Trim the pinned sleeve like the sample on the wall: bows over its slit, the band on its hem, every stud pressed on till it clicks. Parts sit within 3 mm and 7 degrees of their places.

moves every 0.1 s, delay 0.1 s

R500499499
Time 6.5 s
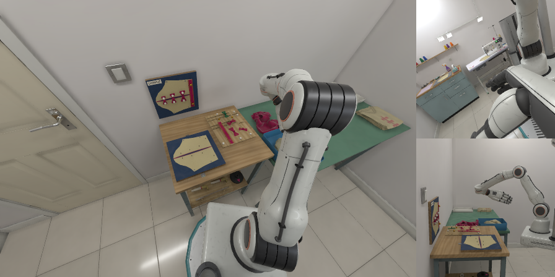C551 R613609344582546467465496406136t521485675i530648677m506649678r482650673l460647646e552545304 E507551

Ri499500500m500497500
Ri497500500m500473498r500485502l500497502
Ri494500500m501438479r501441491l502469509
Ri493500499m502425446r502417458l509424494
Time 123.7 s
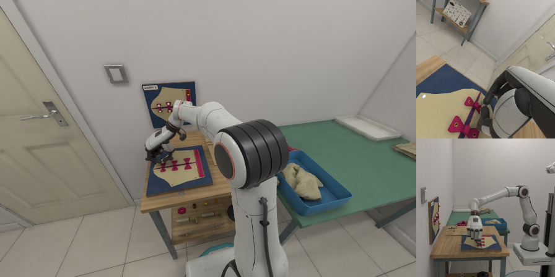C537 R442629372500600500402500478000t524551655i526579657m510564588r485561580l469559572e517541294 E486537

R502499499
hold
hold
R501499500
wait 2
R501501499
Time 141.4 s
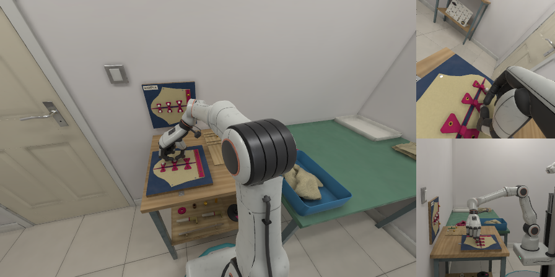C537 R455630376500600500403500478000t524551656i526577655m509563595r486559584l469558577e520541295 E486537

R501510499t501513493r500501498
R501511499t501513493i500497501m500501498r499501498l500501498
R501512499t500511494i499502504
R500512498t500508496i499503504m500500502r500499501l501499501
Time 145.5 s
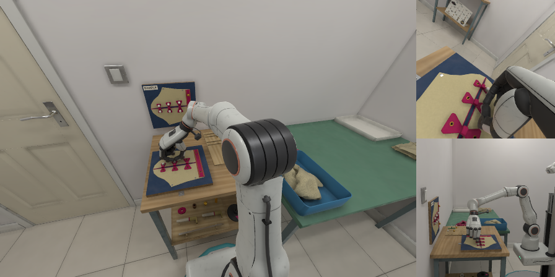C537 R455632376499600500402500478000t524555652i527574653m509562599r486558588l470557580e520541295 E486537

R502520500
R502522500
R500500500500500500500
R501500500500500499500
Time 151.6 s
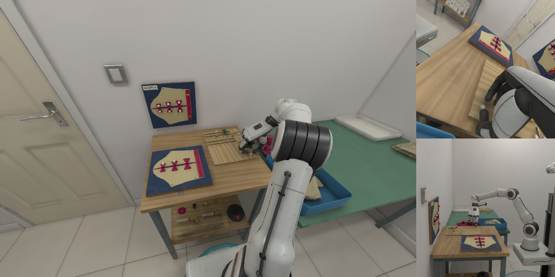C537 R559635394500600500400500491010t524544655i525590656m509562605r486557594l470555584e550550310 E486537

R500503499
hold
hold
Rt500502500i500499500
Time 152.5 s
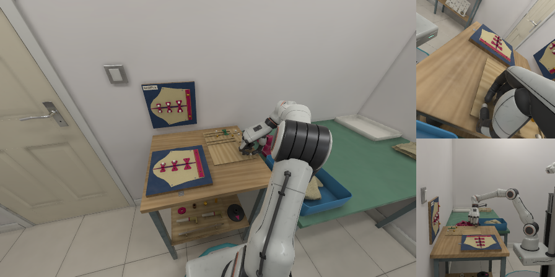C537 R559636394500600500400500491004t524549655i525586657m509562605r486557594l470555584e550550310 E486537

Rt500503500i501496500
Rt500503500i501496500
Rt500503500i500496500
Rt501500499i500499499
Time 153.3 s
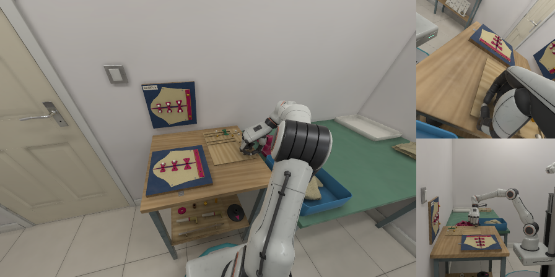C537 R559636394500600500400500491000t525552654i526580656m509562602r486557592l470556582e550550310 E486537

Rt501506498i501494498m500500496r500500496l500501497
Rt501507497m500500496r500501496l500501497
Rt501508497i501493497m500500496r500501497l500501497
R500498499
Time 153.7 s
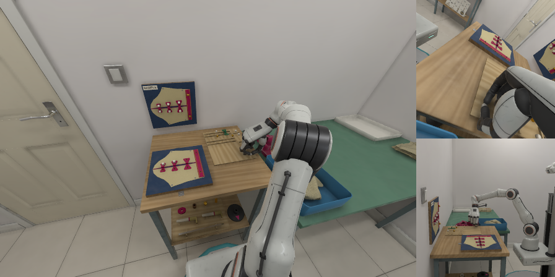C537 R559636394500600500400500491000t524552654i526580656m509562597r486557587l470557578e550550310 E486537

R500490499t501509496i501491496m500501497r499501497l500501498
R496481499t502510495i502491495l500501498
R480474496t502511495i502490495m500501498r500501497
R462472493
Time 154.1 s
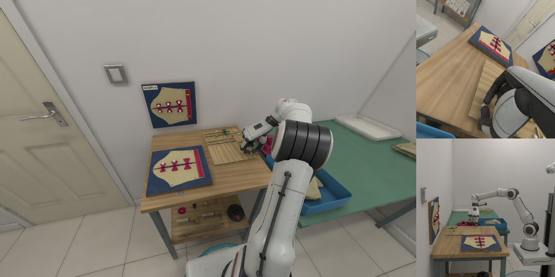C537 R558632394500600500400500491000t524552655i526580657m509563593r486558583l469558575e550550309 E486537

R449475491t502512495i502489495m500501498r500502498l500501499
R442480491
R440486491
R438489490i502489494m500500499r499501498l501500499
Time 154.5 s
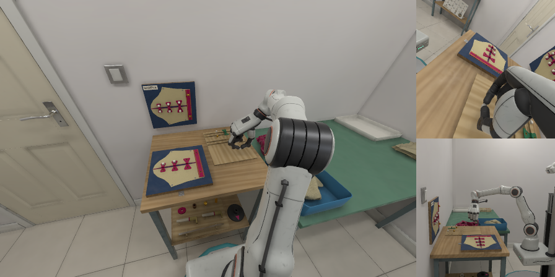C537 R538622391501600500400501491000t524553655i526580657m509564590r486560581l469559573e541544301 E486537

R439493490
R439496490
R437500490
R439503491
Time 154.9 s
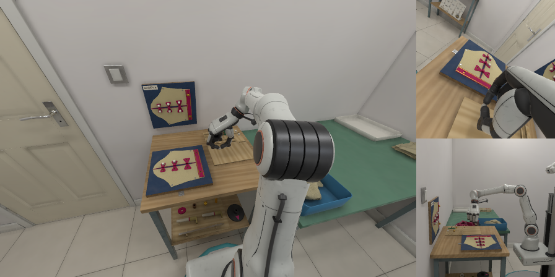C537 R510619387501600500400501490000t524553655i526580657m509564590r485561579l469559572e533540294 E486537

R438506491501501502500
R440509491
R449513491
R460515493
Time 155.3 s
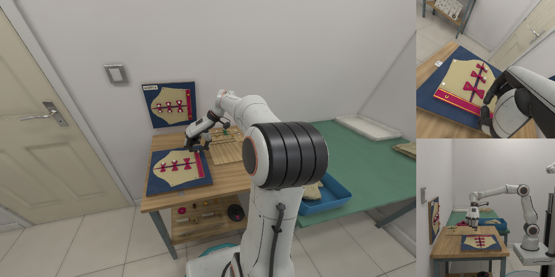C537 R483622383501600500400501491000t524553655i526580657m509564590r485561579l469559572e528539291 E486537

R474516496
R488514498
R497509499
hold
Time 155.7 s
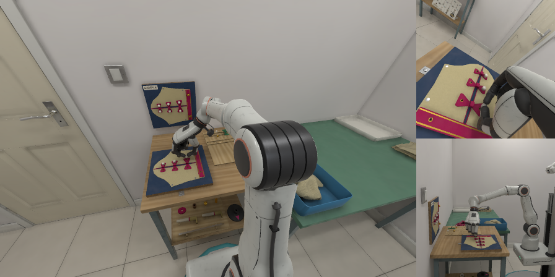C537 R471628381501600500400501491000t524553655i526580657m509564590r485561579l469559572e525539291 E486537

hold
R501499500500500500500
hold
hold
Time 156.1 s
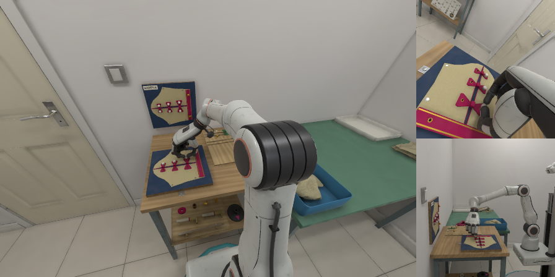C537 R470629381500600500400500491000t524553655i526580657m509564590r485561579l469559572e525539291 E486537

hold
hold
hold
R502499500
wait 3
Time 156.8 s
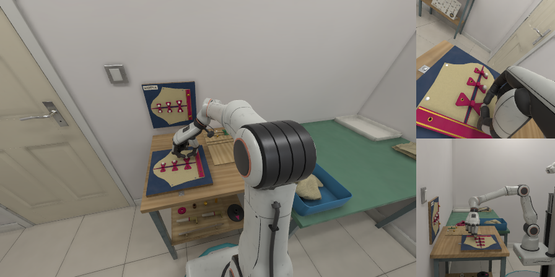C537 R471629381500600500400500491000t524553655i526580657m509564590r485561579l469559572e525539292 E486537

R501500499
R500502499
R500503499
hold
R501501499
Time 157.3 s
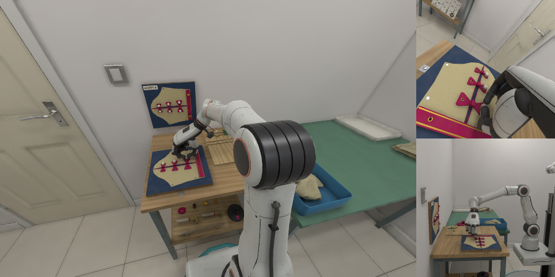C537 R471630381500600500400500491000t524553655i526580657m509564590r485561579l469559572e525539292 E486537

R501501499
R501502499
hold
R500501500
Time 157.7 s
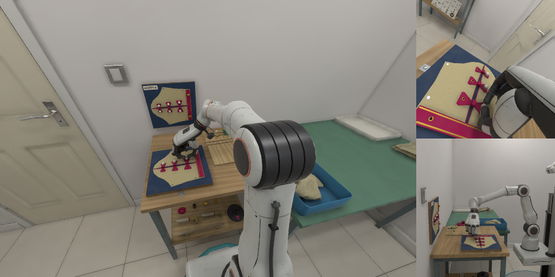C537 R471631381500600500400500491000t524553655i526580657m509564590r485561579l469559572e525539292 E486537

R500501500
R501502499
R501502499
R500502499
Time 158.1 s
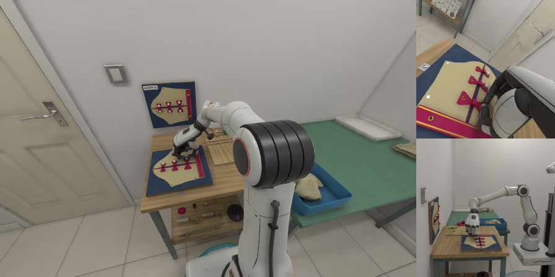C537 R471632381500600500400500491000t524553655i526580657m509564590r485561579l469559572e525540292 E486537

R500504499
R501499499
hold
hold
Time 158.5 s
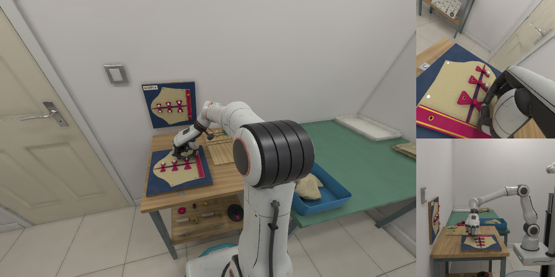C537 R471632381500600500400500491000t524552655i526580657m509564590r485561579l469559572e525540292 E486537

hold
hold
hold
Rt501509495i501492496
Rt500503499i500497499
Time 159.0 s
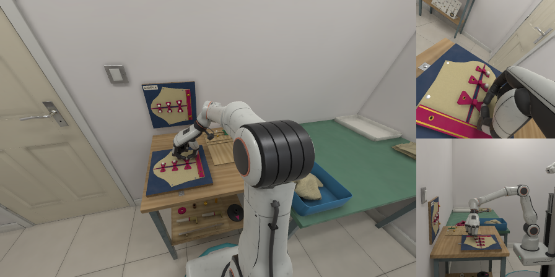C537 R471632381500600500400500491000t524552655i526580657m509564590r485561579l469559572e525540292 E486537

Rt500499500i500501500l500500501
Rt500498500l500500501
Rt500498500i500502500l501500500
Rt500497500i500503500l501500500
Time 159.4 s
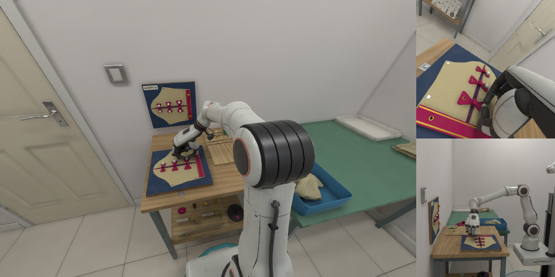C537 R471632381500600500400500491000t524551655i526581657m509564590r485561579l468559573e525540292 E486537

hold
R500498500i500502500m500499505r500498503l501498503
Rm500499508r500499505l500499504
R501496499t500501500m500500508r501496507l500499505
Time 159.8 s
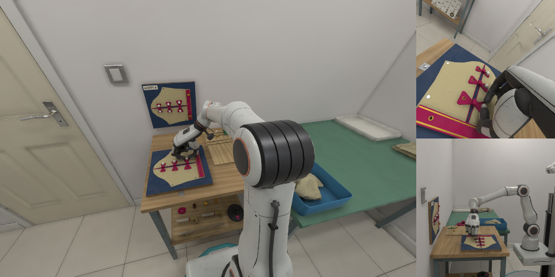C537 R471632381500600500400500491004t524549655i526584657m509563593r485559581l469558574e525540292 E486537

R501495499t501503499i500498499m500499511r500498511l501498509
R501494499t500506499i500494499r500499509
R502494499
R502495499t500504500i501495500
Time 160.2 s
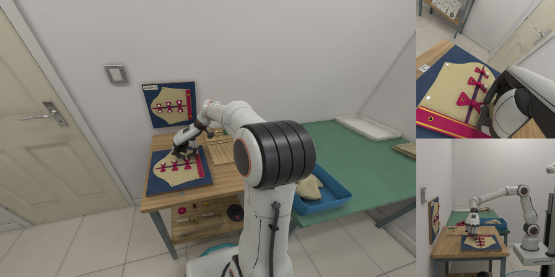C537 R471630381500600500400500491000t524553654i526580657m509562605r486557593l469556584e525539292 E486537

Rt500503500i500495500
R501500499t500503500i500495500
R501503499t500503500
R501504499t500499500i500499500
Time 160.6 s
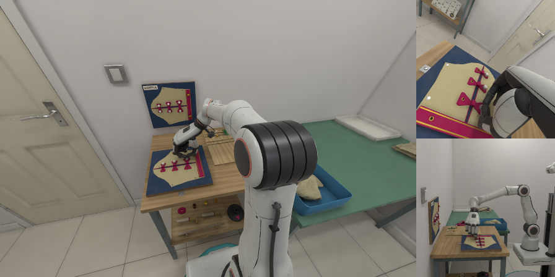C537 R471630381500600500400500491000t524556655i526575657m509562605r486557594l469556584e525539291 E486537

R500505499t501504498i501495498m500500497r500500498l501500498
R501507499t500502499i500497499m500499495r500500496l501500496
R501508499r500500496
R501510500t500504499i500498500m500500497r500501497
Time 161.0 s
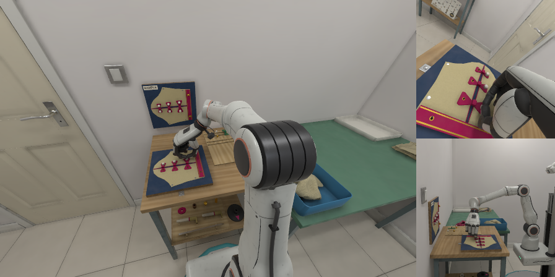C537 R471631381500600500400500491000t524556654i527573655m509561601r486557591l470556581e525539292 E486537

R501512500
R501514499m499501500
R501516499
R501517499
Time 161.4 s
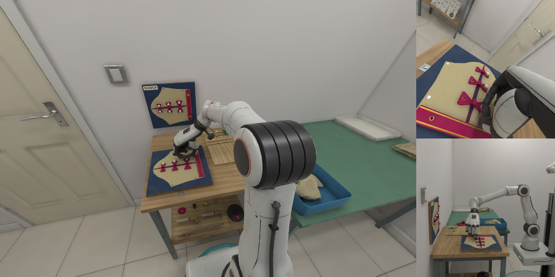C537 R471631381500600501400500492000t524556653i527573654m509562600r486558589l470556580e525539292 E486537

R501519499
R501521499
R501523499
R501500500
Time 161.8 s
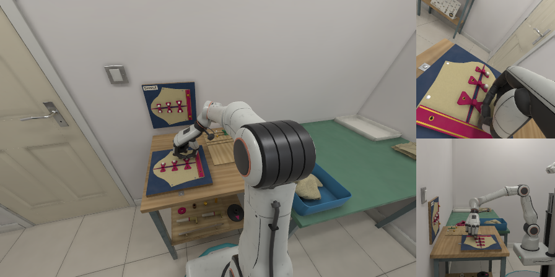C537 R470632381499600501400499492000t524555652i527573653m509562600r486558589l470556580e525540293 E486537

hold
Rt501504499
Rt501503499
hold
hold
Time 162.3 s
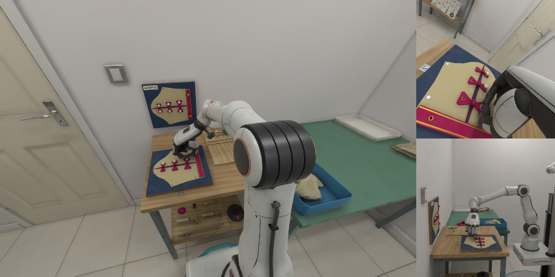C537 R471631381500600500400500491000t524557654i527573656m509562600r486558589l470556580e525539292 E486537

R501487498
R501474498
R501478499t501504498i501496498
Rt501505498m500500499
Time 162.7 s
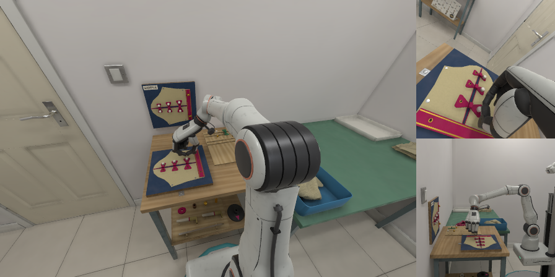C537 R471624381500600500400500491000t524557654i527574656m509562600r486558589l470556580e525539290 E486537

Ri501495498r500500499l500501499
Rt501506497i501495497m500500499
R501498500m500500499
R504491502t501501498i500500498m500500501r500500501l501500501
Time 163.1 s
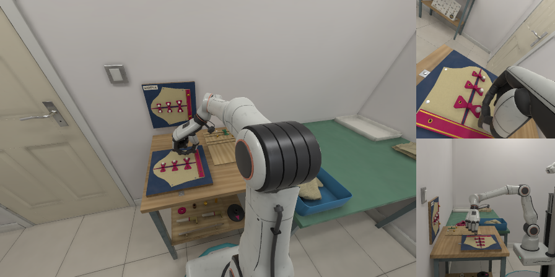C537 R471624381500600500400500491000t524557654i527573656m509562599r486558588l470557579e525539290 E486537

R509483505t500494500i498509500m500500503r500500503l500500502
R519480514501501500500t500488501i498514501r500498504l500500502
R530482523t500489501i498513501m500500503r500500503l500500502
R541486530502501500500m500500503r500500503l500500502
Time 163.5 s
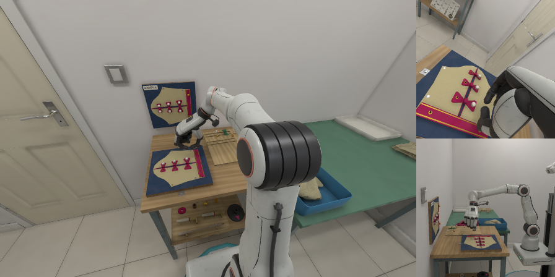C537 R477617386500600501400500492003t524549654i525584656m509562602r486557591l469557581e526539291 E486537

R547491534503502500500m500500503
R550495536503503500500m500500502l500499502
R549499536503502500500
R550502537503502500500l501499501
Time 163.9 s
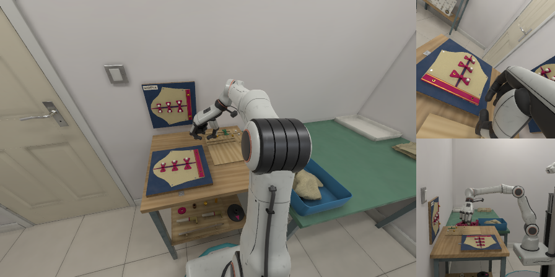C537 R497613401499600505400499495010t524545654i525589656m509562605r486557594l469556584e530542300 E486537

R548505536504503499500
R549507537504503499500
R548507536504502499500
R548510536504502499500
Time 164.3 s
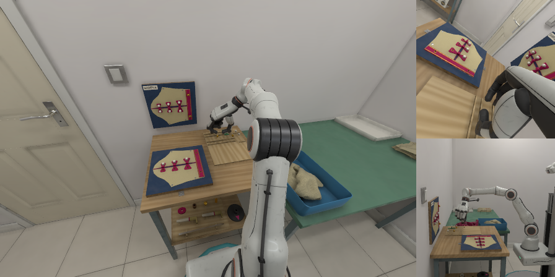C537 R518615418499600509400499499010t524545654i525589656m509562605r486557594l470556584e537550313 E486537

R547511535504503499500
R548514536504503499500
R545517534504502499500
R540519530504501499500
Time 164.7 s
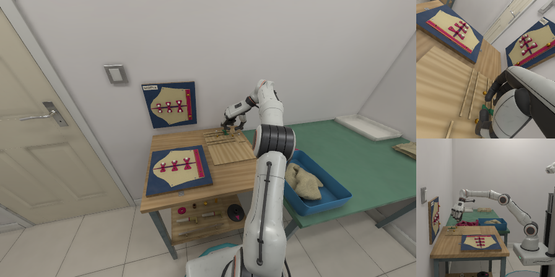C537 R539621434500599514400499502010t524545654i525589656m509562605r486557594l470555584e546563328 E486537

R531518524503501499500
R521515517502501499500
R512511510
R505505504
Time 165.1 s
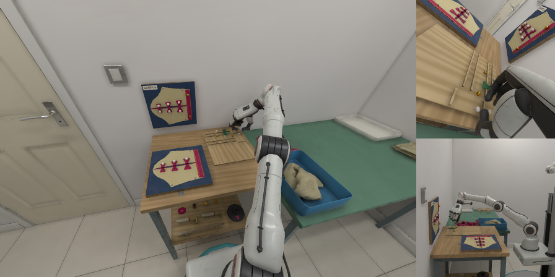C537 R551628443500599516400499503010t524545654i525589656m509562605r486557594l470555584e554581339 E486537

R501501501
hold
hold
hold
hold
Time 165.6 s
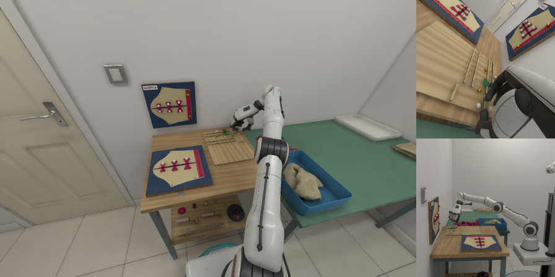C537 R552629444500599517400500503010t524545654i525589656m509562605r486557594l470555584e555584340 E486537

R499499499
hold
R499499499
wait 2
R498501498
R496504497
R495506497
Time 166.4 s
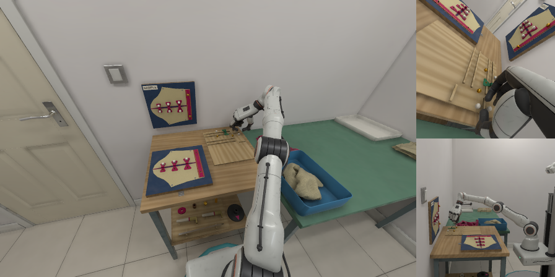C537 R552630444500599517400500503010t524545654i525589656m509562605r486557594l470555584e554583340 E486537

R497507498
R498508498
R499508498
R500507499
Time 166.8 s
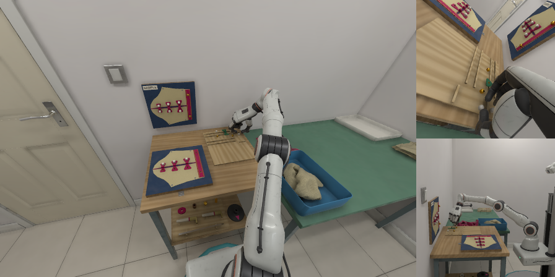C537 R551633443500599517400500503010t524545654i525589656m509562605r486557594l470555584e553579338 E486537

R500506499
R500503499
hold
hold
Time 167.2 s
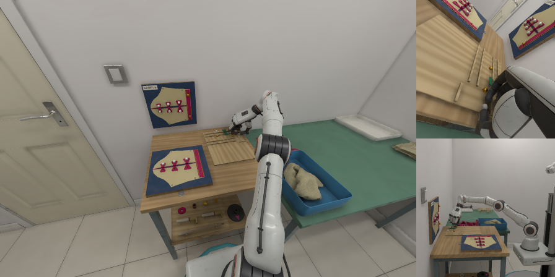C537 R551636443500599517400500503010t524545654i525589656m509562605r486557594l470555584e553579338 E486537

Rt500503500i500498500
Rt500505500i500496500
hold
Rt500503500i501496500
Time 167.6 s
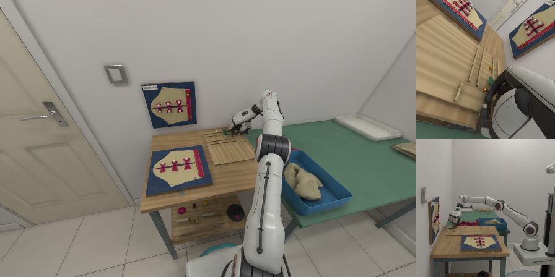C537 R551636443500599517400500503005t524548654i525587657m509562605r486557594l470555584e553579338 E486537

Rt500502500i501496500
Rt500502500i500496500
Rt500503500i500496500
Rt500503500i500496500
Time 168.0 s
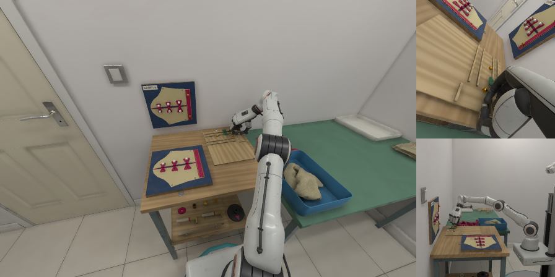C537 R551636443500599517400500503000t524551654i526582657m509562605r486557594l470555584e553579338 E486537

Rt500503500i501495500
Rt500501499i500498499
Rt501502498i501497497m500500498r500500497l500500498
Rt501505498i501495498m500500496r500500496l500501497
Rm500500496r500500496l500501497
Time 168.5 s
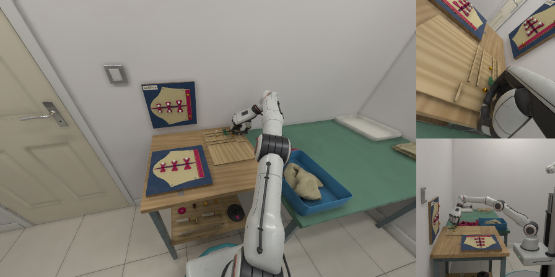C537 R551636443500599517400500503000t524552654i526580657m509562604r486557593l470556584e553579338 E486537

Rm500500496r500501497l500501497
Rt501506498i501495498m500500497r500501497
R500498499t501506497i501495497m500500497r500501497l501500498
R500490499
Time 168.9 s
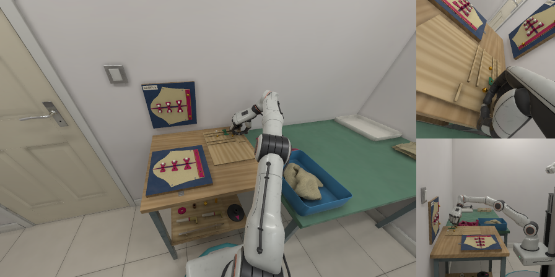C537 R551636443500599517400500503000t524552655i526580657m509562599r486558588l469557580e553579338 E486537

R497481497t501508496i501493496m500500497r499501497l500501498
R484474488
R470470478t501509496i501492496m500501497r499501497l500501498
R460471470
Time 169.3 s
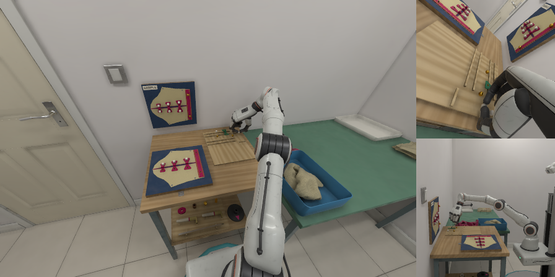C537 R548629441500599517400500504000t525552655i526580657m509562596r486559585l469558577e552574336 E486537

R456476466500501500500t501510495i501491495m500501498r500501498l501500498
R452481463
R450485461t502512495i502490495m500500498r500501498l501500498
R449489461
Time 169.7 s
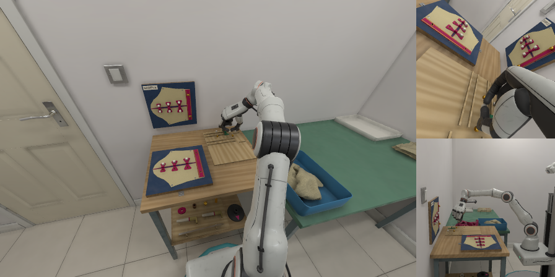C537 R529619427501598518400500505000t524552655i526580657m509563593r486559583l469558575e541554318 E486537

R449491461t502513494i502489494m500500497r500501498l500501498
R447493460
R447494460m500501498r500501498
R448497461
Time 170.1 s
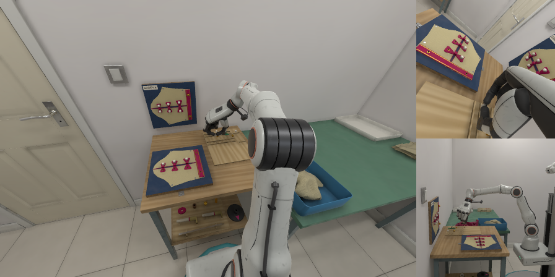C537 R506615410501598518400501505000t525552655i526580657m509563590r486560581l469559573e533542300 E486537

R449499461
R448500460
R448501460
R448504461
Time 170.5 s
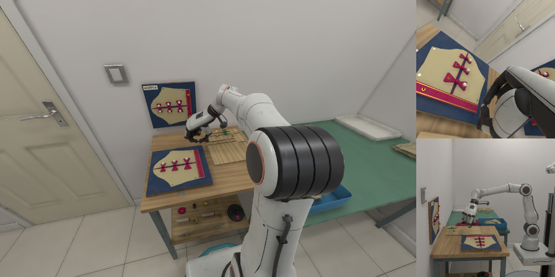C537 R483615393502598517400501505000t525552655i526580657m509564589r486561580l469559573e528537284 E486537

R449506462
R449509462
R449512462
R456515467
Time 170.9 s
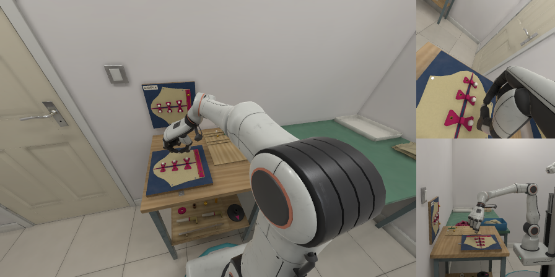C537 R461618376502598517400501505000t525552655i526580657m509564589r486561580l469559573e528536273 E486537

R465517473
R476518482
R488516491
R496510497
